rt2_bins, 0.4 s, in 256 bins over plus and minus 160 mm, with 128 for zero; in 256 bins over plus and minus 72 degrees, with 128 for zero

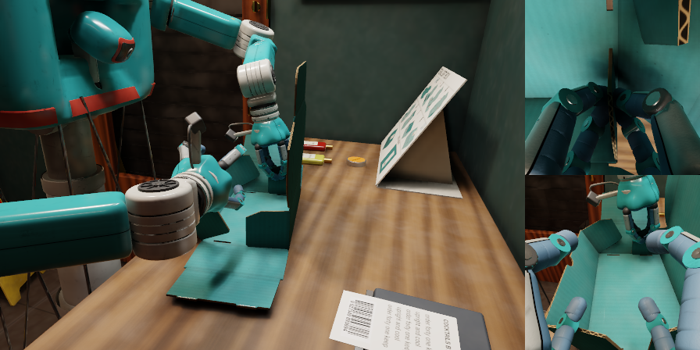R 385 -132 139, -4 99 -11, 71 -5 -70, 73, tips 0 -43 123, 42 0 123, 0 43 123, -43 0 123. L 446 102 54, 25 0 -97, -69 71 -18, 0, tips 0 6 122, 8 0 123, 0 -7 122, -8 0 122. Base. Camera 563 -654 340, -19 92 -35, 98 20 1

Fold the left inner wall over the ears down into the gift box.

0 137 132 116 127 125 127 108 128 128 128 128 128 128 128 128 128 128 128 128 128 128 128 128 128 128 255 128 128 128 128 128 128 128 128 128 128 128 128 128 128 128
